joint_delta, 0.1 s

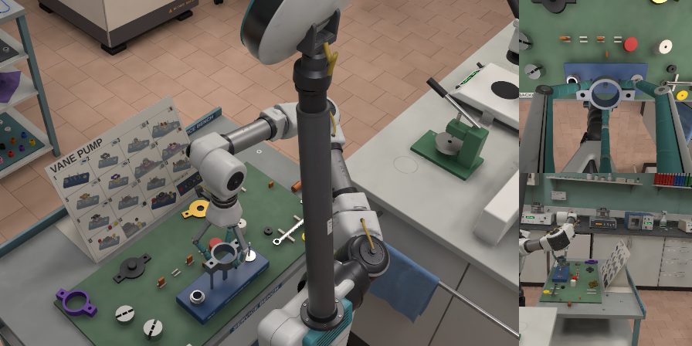R joints 122 35 -81 119 -65 99 27, 368 -49 144, 0 0 -100, -48 -88 0, 60, tips 0 -36 199, 31 18 199, -33 19 199. Torso joints 208. Camera -281 596 1375, 45 -53 -72, -73 -68 5

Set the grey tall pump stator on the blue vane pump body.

R497501498503496498501485t500517497i479489495m522486494
